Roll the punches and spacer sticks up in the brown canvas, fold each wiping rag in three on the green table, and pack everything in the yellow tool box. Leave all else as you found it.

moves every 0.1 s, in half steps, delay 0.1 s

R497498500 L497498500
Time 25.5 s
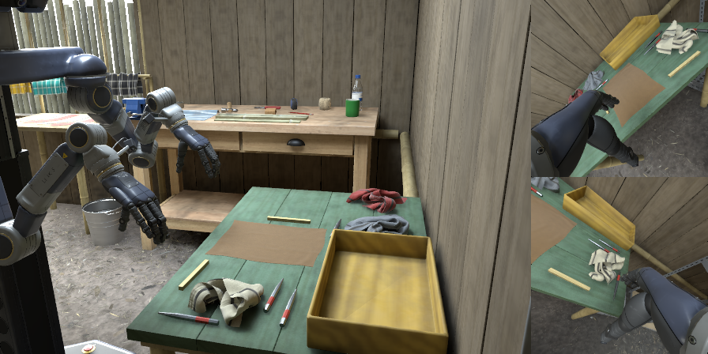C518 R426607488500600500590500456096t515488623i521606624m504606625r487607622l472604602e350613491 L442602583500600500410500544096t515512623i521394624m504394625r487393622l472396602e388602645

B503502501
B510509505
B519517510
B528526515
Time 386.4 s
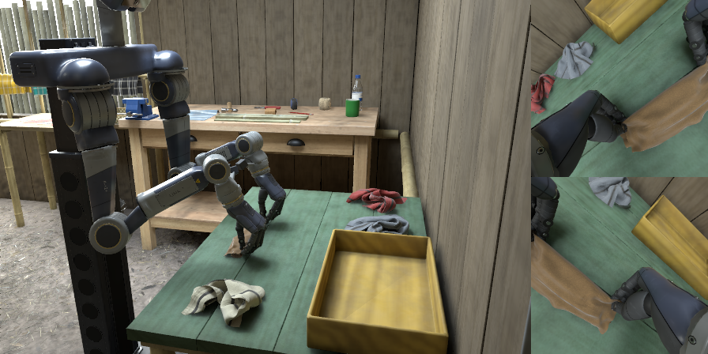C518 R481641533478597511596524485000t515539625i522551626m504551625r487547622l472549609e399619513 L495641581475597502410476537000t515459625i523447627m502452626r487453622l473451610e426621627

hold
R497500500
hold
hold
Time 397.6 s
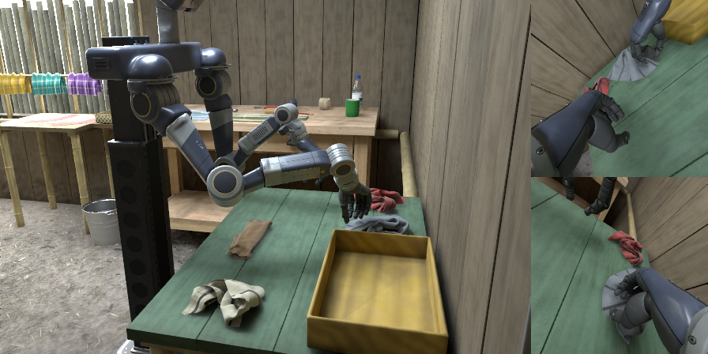C518 R557635565501600503553497585024t515527624i521566626m504567625r488567621l473569609e470595526 L534623618491599496408493537028t515475624i521432625m504432625r487431622l472429609e463620656

hold
hold
hold
R497502500
R497504500
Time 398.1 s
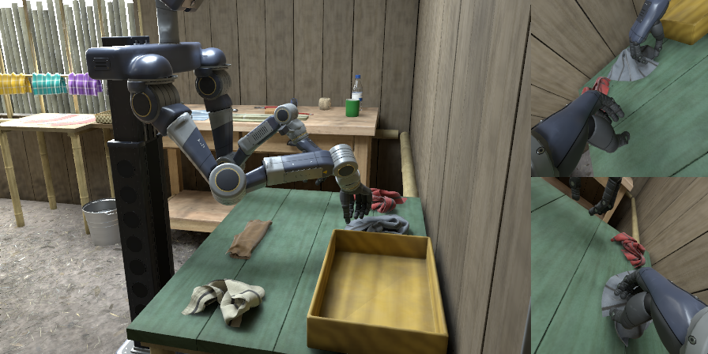C518 R557635565502600503549497587024t515527624i521566626m504567625r488567621l473569609e471594527 L534623618491599496408493537028t515475624i521432625m504432625r487431622l472429609e463620656

R498512501
R500520500
R500526500
R500528500
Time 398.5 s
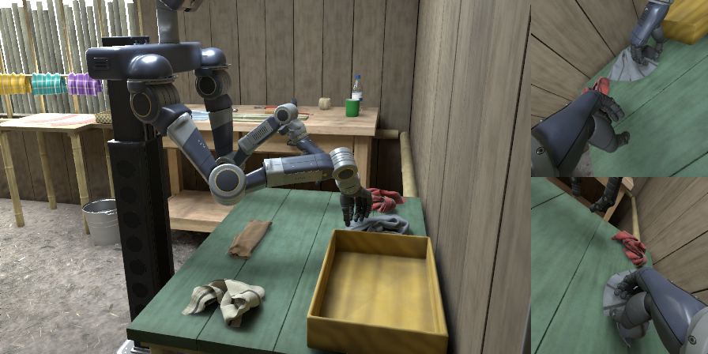C518 R557638565502600503550497587024t515527624i521566626m504567625r488567621l473569609e471595527 L534623618491599496408493537028t515475624i521432625m504432625r487431622l472429609e463620656

R500524500
R498518501
R498514501
R497510500
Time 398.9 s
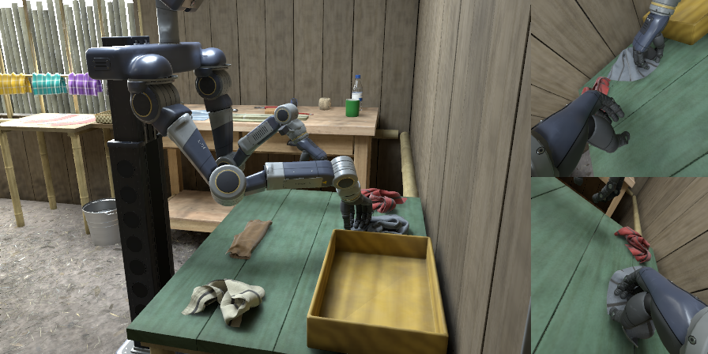C518 R557643565502600503550497587024t515527624i521566626m504567625r488567621l473569609e471596529 L534623618491599496408493537028t515475624i521432625m504432625r487431622l472429609e463620656

R499504498
hold
Rt500499501
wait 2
R497504500t499498500
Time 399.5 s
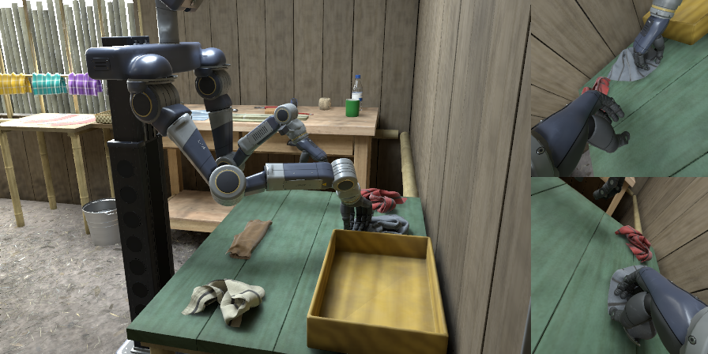C518 R558644565502600503550497587024t516528624i521566626m504567625r488567621l473569609e471596529 L534623618491599496408493537028t515475624i521432625m504432625r487431622l472429609e463620656

Rt499504500i500494500m500496500r500496500l500496500
Rt499505500m500495500l500495500
Ri500493499m500495500r500495500l500495500
Rt500505500i500493500m500495500r500495500l500495500
Rt500505500i500494500m500495500l500495500
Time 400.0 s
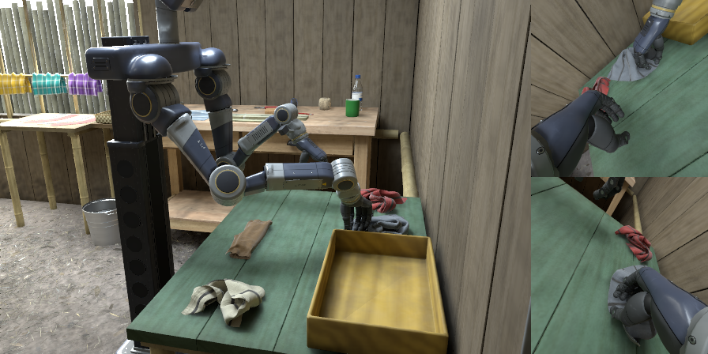C518 R558644565502600503550497587016t515531625i521560626m504563625r488563621l472565609e471596529 L534623618491599496408493537028t515475624i521432625m504432625r487431622l472429609e463620656

Rt500505500i500494500m500495500r500495500l500495500
Rt500505500i500493499m500495500r500495500l500495500
Rt500505500i500494499m500495500r500495500l500495500
Rt500505500i500494499m500495500r500495500l500494500
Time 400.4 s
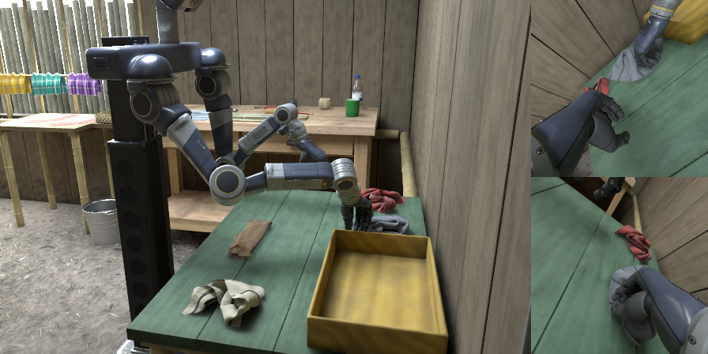C518 R558644565502600503550497587003t515537625i521552626m504556625r487556622l472558609e471596529 L534623618491599496408493537028t515475624i521432625m504432625r487431622l472429609e463620656

Rt500506500i500496499m500495500r500495500l500494500
Rt500507500m500494500r500495500l500494500
Rt500507499m500494499r500495500
Ri500499500m500499499r500496500
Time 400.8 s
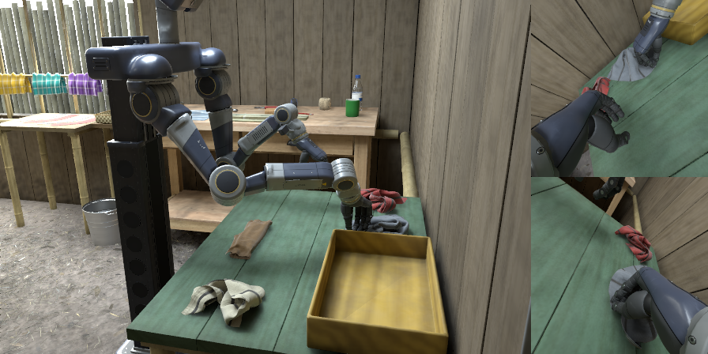C518 R558644565502600503550497587000t514540626i521550625m504550626r487550622l472550610e471596529 L534623618491599496408493537028t515475624i521432625m504432625r487431622l472429609e463620656

Rt502512495i499494497m500498498
Rt503520492i498489496m500496498
Rt503524489i498486494m500494497
hold
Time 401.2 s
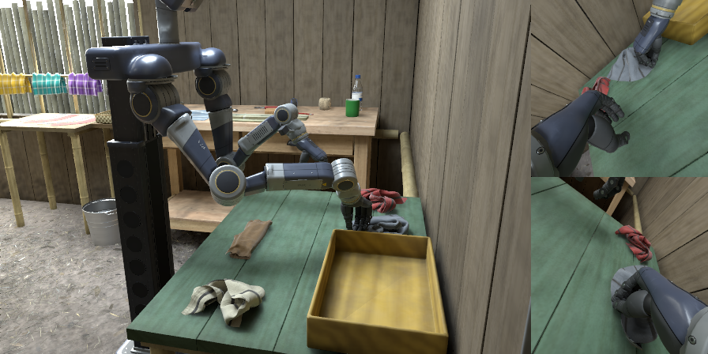C518 R558644565502600503549497587000t513544624i521551626m504549625r487547622l472549609e471596529 L534623618491599496408493537028t515475624i521432625m504432625r487431622l472429609e463620656

Rt504521491
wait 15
R497500500
R497494500
R496488501e503494492
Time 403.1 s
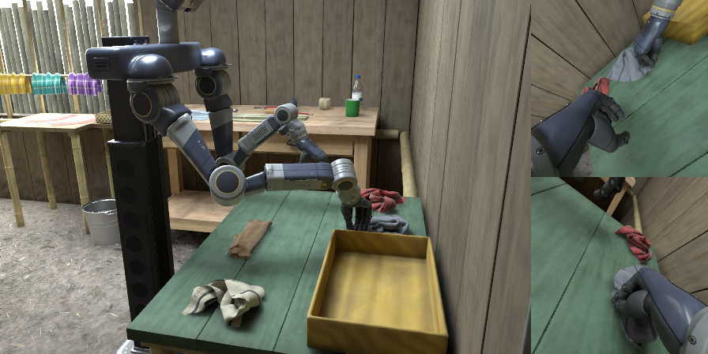C518 R557644565502600503549497587000t512545624i521548625m503549625r487547622l472549609e471596529 L534623618491599496408493537028t515475624i521432625m504432625r487431622l472429609e463620656

R496482501
R494478500
R492476499
R487476498
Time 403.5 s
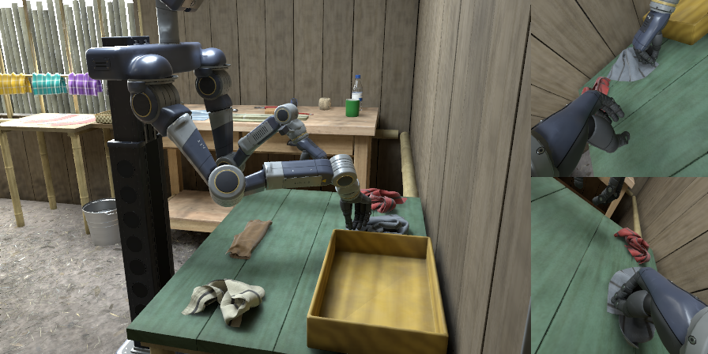C518 R557641565502600503550497587000t512545624i521548625m503549625r487547622l472549609e470596527 L534623618491599496408493537028t515475624i521432625m504432625r487431622l472429609e463620656

R487478498t503499501i500503501m501501501r500504500l500504500
R489482499
R492488499m501501500
R494494500t501502499i499498499
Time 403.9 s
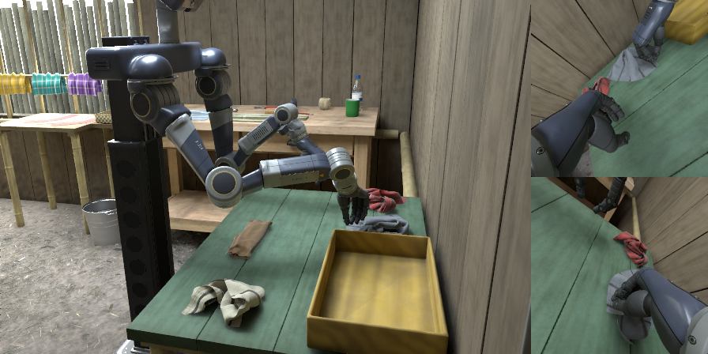C518 R555637565502600503550497587000t514543625i522552626m504550626r487550622l472552609e469596526 L534623618491599496408493537028t515475624i521432625m504432625r487431622l472429609e463620656

hold
Rt501502499
Rt501503499m500499499
Ri500497499
R498498501
Rt501503499
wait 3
Ri500498499
hold
hold
Rt501503498
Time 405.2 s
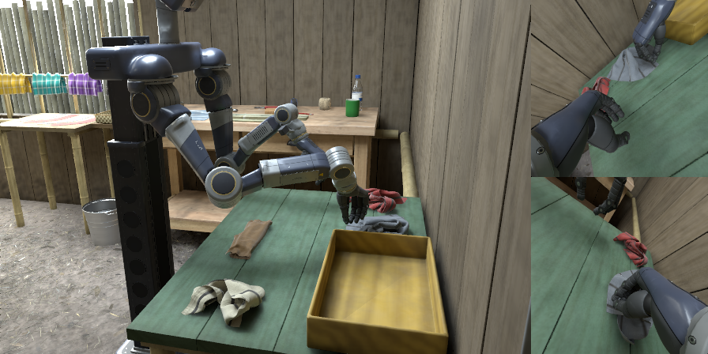C518 R554636564502600503550497587000t514544624i522552626m504551625r487551622l472553609e469596526 L534623618491599496408493537028t515475624i521432625m504432625r487431622l472429609e463620656

hold
Rt500502499
R498500501t500495501i500504501m500505501r500506501l500506500
R503500503t500484501i502515501m500511501r500511500l499513501
R508504506500504500500t500477500i500519500m500523502r500520500l500516500
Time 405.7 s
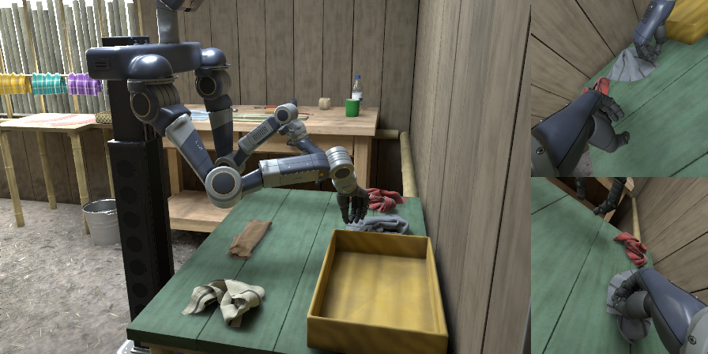C518 R555636565502600503550497587000t514542624i522554626m504553625r487554622l472556609e469596526 L534623618491599496408493537028t515475624i521432625m504432625r487431622l472429609e463620656

R514506509500510500500t500482500i499514499m500516500l501514500
R514510509500516500500i498509499m500510499r500509500l500510499
R511512506500520500500t501497500r500504500l501505499
R505510503502520499500i500502500r500501500
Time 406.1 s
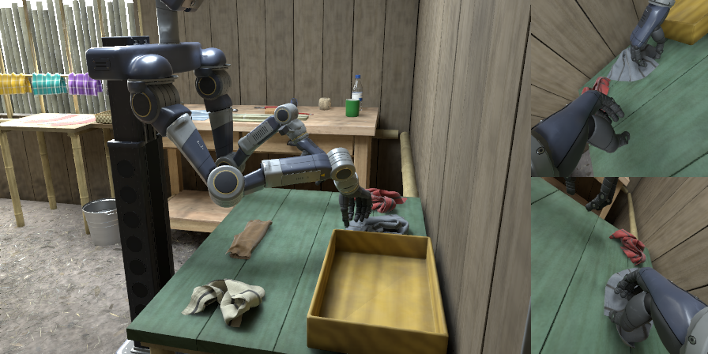C518 R557638566502600503555497583034t514522624i522571626m504571626r487571622l472572610e470596527 L534623618491599496408493537028t515475624i521432625m504432625r487431622l472429609e463620656

R503506503502516499500
R501502502500510500500t500501500i500499500
R498502501
hold
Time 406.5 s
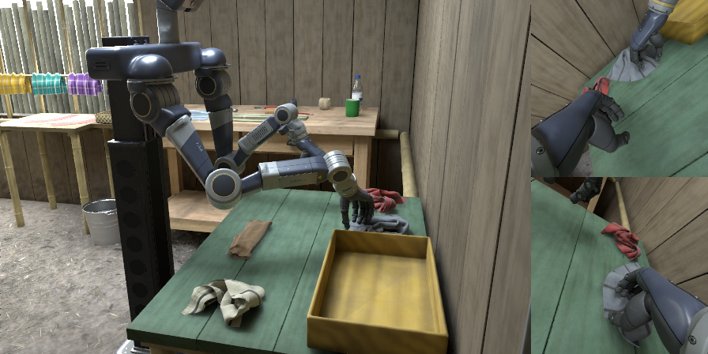C518 R559640567502600503565496576036t515521624i521572625m504572625r487572622l473574609e468598528 L534623618491599496408493537028t515475624i521432625m504432625r487431622l472429609e463620656

R497500500499500498500
hold
hold
hold
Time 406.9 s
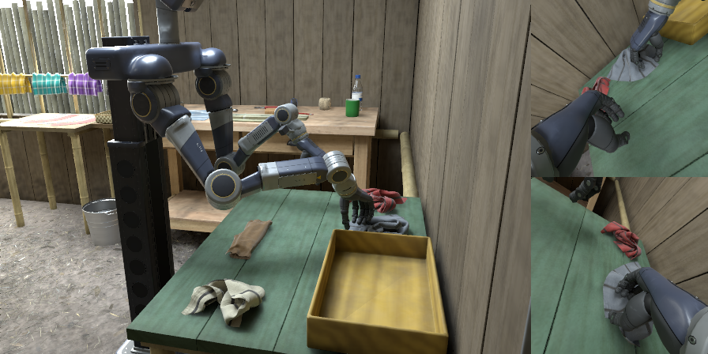C518 R559640567502600503565496576035t515522624i521572625m504572625r487572622l473574609e468598528 L534623618491599496408493537028t515475624i521432625m504432625r487431622l472429609e463620656

hold
R498500501
R498506501
R498510501
R498514501
R500516500
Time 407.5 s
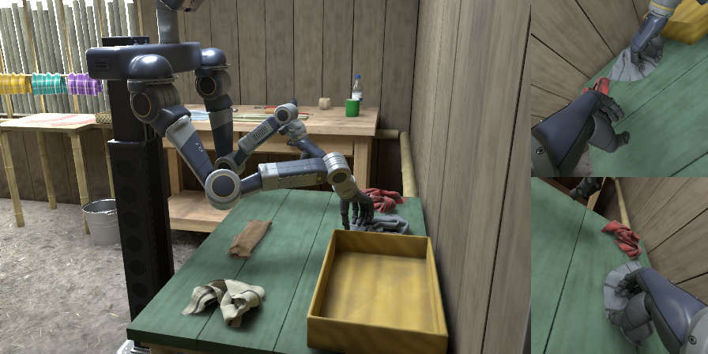C518 R559642567502600503565496576035t515522624i521572625m504572625r487572622l473574609e468599529 L534623618491599496408493537028t515475624i521432625m504432625r487431622l472429609e463620656

R500514500
R498512501
R498508501
hold
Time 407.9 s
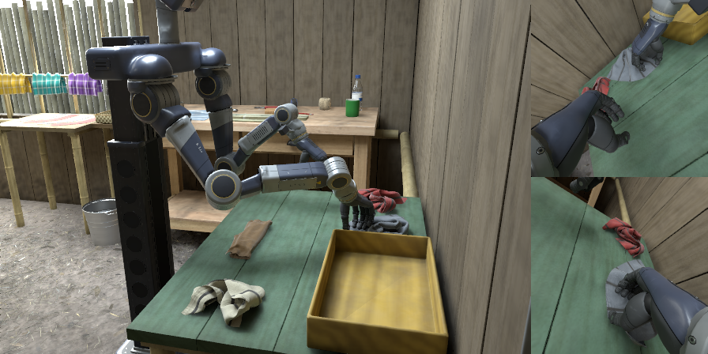C518 R559644567503600503565496576035t515522624i521572625m504572625r487572622l473574609e468599529 L534622618491600496408493537028t515475624i521432625m504432625r487431622l472429609e463620656

hold
hold
Rt500500501r500501499
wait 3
Rt500504500i500497500m500498500r500499501l500497500
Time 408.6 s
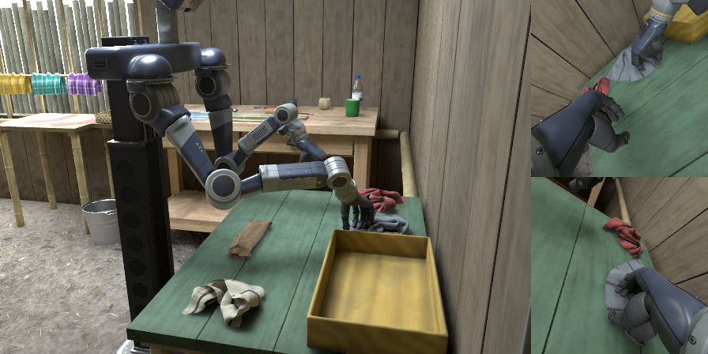C518 R559644567503600502565497576035t515521625i521572625m504572625r487573621l473574609e468599529 L534623618491599496408493537028t515475624i521432625m504432625r487431622l472429609e463620656

Rt500506500i500495500m500495500r500496501l500495500
Ri500495500l500495500
Rt500507500i500495500m500495500r500495500l500495500
Rt500507499i500495500m500495500r500494500l500495500
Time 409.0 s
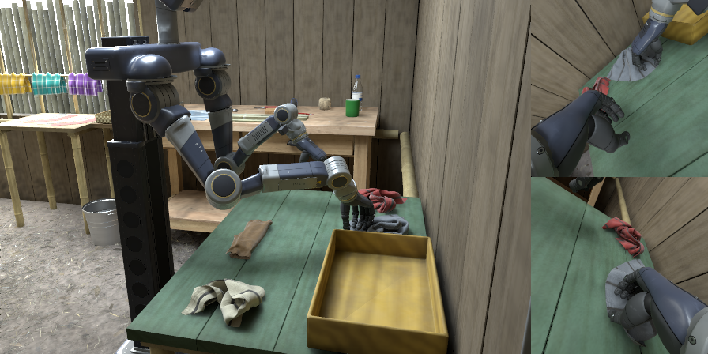C518 R559644567502600502565497576028t515524625i521567625m504567625r487569622l473569609e468599529 L534623618491600496408493537028t515475624i521432625m504432625r487431622l472429609e463620655

R497508503t500507499i500495500m500495500l500495500
Rt500506500i500494500m500495500r500495500l500496500
Ri500494500m500495500r500494500l500496500
Rt500504500i500494500m500495500r500494500l500496500
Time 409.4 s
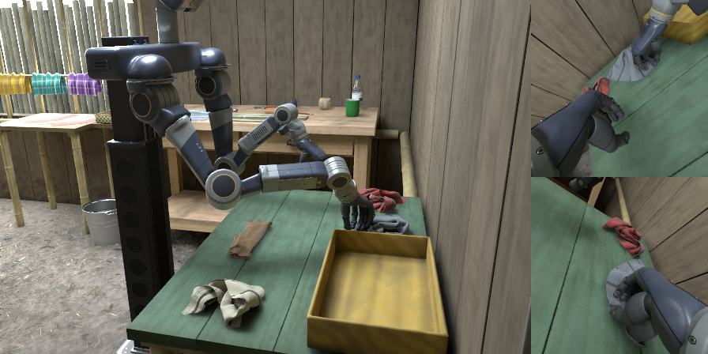C518 R559644567502600502565497576016t515530625i521560626m504561625r487563622l473563609e468599529 L534623618491599496408493537028t515475624i521432625m504432625r487431622l472429609e463620655

Rt500506500i500494500m500495500r500494500l500496500
Rt501507500i500494500m500495500r500494500l500496500
Rt501507500i500494500m500495500r500494500l500496500
Rt501507500i500493499m500494500r500494500l500496500
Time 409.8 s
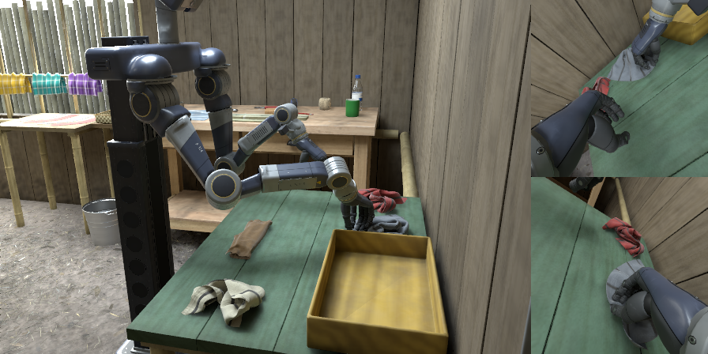C518 R559644567503600502565497576004t514535625i521553626m504555626r487555622l472558609e468599529 L534623618491600496408493537028t515475624i521432625m504432625r487431622l472429609e463620655

Rt500507499i500494498m500494499r500494500l500496500
Rt500503499m500494499r500494500l500495500
Rt501509498m500498499l500494500
Rt502518494i498491497m500496498
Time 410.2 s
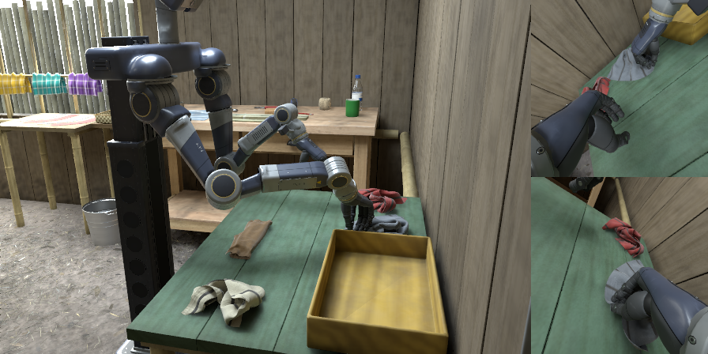C518 R559644567503600502565496576000t515536626i522550625m504551626r487548622l472553609e468599529 L534623618491599496408493537028t515475624i521432625m504432625r487431622l472429609e463620656

Rt503527490i498488495m501495497
Rt503530488i498485494m501493496
hold
hold
hold
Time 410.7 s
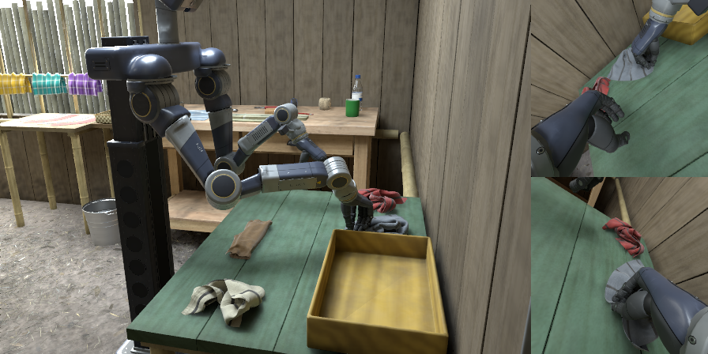C518 R559644567503600502565496576000t514538625i518552626m504550625r487546622l472549609e468599529 L534623618491599496408493537028t515475624i521432625m504432625r487431622l472429609e463620656

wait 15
R497506500
R497500500
R494494500
R493486498
R490478498
R485474498
